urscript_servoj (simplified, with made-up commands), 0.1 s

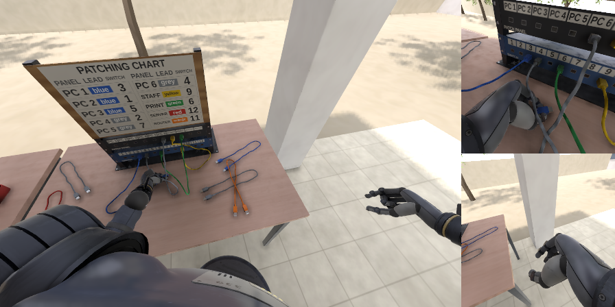R joints -12 41 25 118 73 -69 25, 449 -336 992, 9 64 -77, 99 -14 0, 17, tips 15 25 124, 15 69 126, 6 43 74, -10 40 66, -22 39 60. L joints -32 20 19 112 -4 -38 97, 398 463 814, 67 -19 -72, -27 -96 0, 3, tips 16 -32 125, 17 -57 126, 7 -43 67, -9 -40 59, -21 -39 54. Torso joints 754. Base. Head 18 50. Camera 123 24 1461, 61 20 -76, 31 -95 0
right: servoj([-0.2036, 0.7210, 0.4366, 2.0528, 1.2809, -1.2040, 0.4304])
right: rq_move(211)
right: set_thumb([0.015, 0.025, 0.124])
right: set_index([0.015, 0.069, 0.126])
right: set_middle([0.006, 0.043, 0.074])
right: set_ring([-0.010, 0.040, 0.066])
right: set_little([-0.022, 0.039, 0.060])
left: servoj([-0.5499, 0.3566, 0.3329, 1.9550, -0.0733, -0.6555, 1.6926])
left: rq_move(246)
left: set_thumb([0.016, -0.032, 0.125])
left: set_index([0.017, -0.057, 0.126])
left: set_middle([0.007, -0.043, 0.067])
left: set_ring([-0.009, -0.040, 0.059])
left: set_little([-0.021, -0.039, 0.054])
set_torso([0.754])
set_base([0.000, 0.000, 0.0000])
set_head([0.3182, 0.8692])

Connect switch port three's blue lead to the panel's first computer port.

right: servoj([-0.2035, 0.7211, 0.4365, 2.0537, 1.2804, -1.2042, 0.4313])
right: set_thumb([0.015, 0.024, 0.124])
right: set_little([-0.021, 0.039, 0.060])
left: servoj([-0.5592, 0.3575, 0.3386, 1.9606, -0.0701, -0.6530, 1.6923])
left: rq_move(255)
left: set_thumb([0.017, -0.055, 0.117])
left: set_index([0.020, -0.034, 0.117])
left: set_middle([0.007, -0.043, 0.064])
left: set_ring([-0.010, -0.041, 0.057])
left: set_little([-0.021, -0.040, 0.052])
set_base([0.000, 0.000, -0.0003])
